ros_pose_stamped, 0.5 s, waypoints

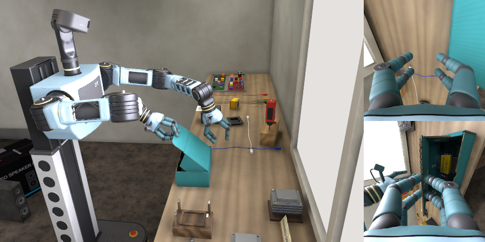R 445 31 191, 82 0 -57, -57 0 -82, 0, tips 18 -9 129, 19 3 130, -19 4 129, -19 -9 130. L 630 90 153, 33 -2 -94, -94 6 -33, 43, tips 18 30 131, 19 -30 131, -19 -30 131, -19 30 131. Base. Camera 692 -1074 776, -17 89 -42, 98 16 -6
right_pose: {position: {x: 0.4450, y: 0.0313, z: 0.1912}, orientation: {x: -0.628, y: 0.626, z: -0.328, w: 0.326}}
right_gripper: {position: 0.0000}
right_thumb: {thumb_x: 0.0182, thumb_y: -0.0094, thumb_z: 0.1294}
right_index: {index_x: 0.0186, index_y: 0.0029, index_z: 0.1298}
right_middle: {middle_x: -0.0186, middle_y: 0.0035, middle_z: 0.1290}
right_ring: {ring_x: -0.0186, ring_y: -0.0087, ring_z: 0.1301}
left_pose: {position: {x: 0.6299, y: 0.0904, z: 0.1529}, orientation: {x: -0.675, y: 0.719, z: -0.121, w: 0.116}}
left_gripper: {position: 0.0435}
left_thumb: {thumb_x: 0.0183, thumb_y: 0.0299, thumb_z: 0.1306}
left_index: {index_x: 0.0186, index_y: -0.0298, index_z: 0.1308}
left_middle: {middle_x: -0.0186, middle_y: -0.0299, middle_z: 0.1309}
left_ring: {ring_x: -0.0186, ring_y: 0.0299, ring_z: 0.1307}
base: {forward: 0.0000, left: 0.0000, turn_left: 0.000}

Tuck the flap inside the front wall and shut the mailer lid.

right_pose: {position: {x: 0.4563, y: 0.0293, z: 0.2002}, orientation: {x: -0.573, y: 0.573, z: -0.415, w: 0.414}}
right_gripper: {position: 0.0004}
right_thumb: {thumb_x: 0.0183, thumb_y: 0.0165, thumb_z: 0.1134}
right_index: {index_x: 0.0186, index_y: -0.0331, index_z: 0.0987}
right_middle: {middle_x: -0.0186, middle_y: -0.0306, middle_z: 0.1005}
right_ring: {ring_x: -0.0186, ring_y: 0.0283, ring_z: 0.1005}
left_pose: {position: {x: 0.6362, y: 0.0310, z: 0.0823}, orientation: {x: -0.700, y: 0.705, z: -0.083, w: 0.079}}
left_gripper: {position: 0.0441}
left_index: {index_x: 0.0186, index_y: -0.0298, index_z: 0.1307}
left_middle: {middle_x: -0.0186, middle_y: -0.0307, middle_z: 0.1304}
left_ring: {ring_x: -0.0186, ring_y: 0.0301, ring_z: 0.1305}
base: {forward: 0.0001, left: 0.0002, turn_left: 0.000}
